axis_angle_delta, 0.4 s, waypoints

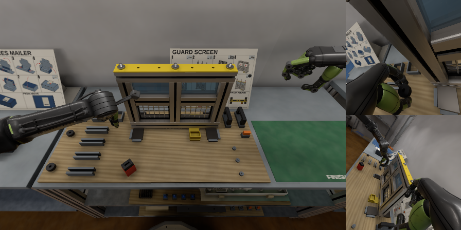R 463 -341 343, 12 32 -94, 32 88 35, 25, tips 16 19 106, 17 75 108, 6 44 74, -10 40 66, -22 39 59. L 508 237 119, 1 0 -100, -82 -57 -1, 25, tips 15 -27 124, 23 -67 125, 6 -68 125, -10 -42 57, -22 -41 51. Base. Head 0 49. Camera 101 -1 626, 66 0 -75, 0 -100 0

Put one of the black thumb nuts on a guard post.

right position: 0.0 0.0 0.0; gripper: 2.5; thumb: 0.0 0.0 0.0; index: 0.0 0.0 0.0; middle: 0.0 0.0 -0.1; ring: 0.0 0.0 0.0; little: 0.0 0.0 0.0
left position: -2.0 1.1 7.9; rotation: 0.00 0.04 1.00 17.7; gripper: 1.0; thumb: 0.0 -0.8 -0.2; index: -0.1 0.4 -0.1; middle: 0.0 0.5 -0.1; ring: 0.0 -0.1 -0.1; little: 0.0 0.0 0.0
base: 0.0 0.0 0.0
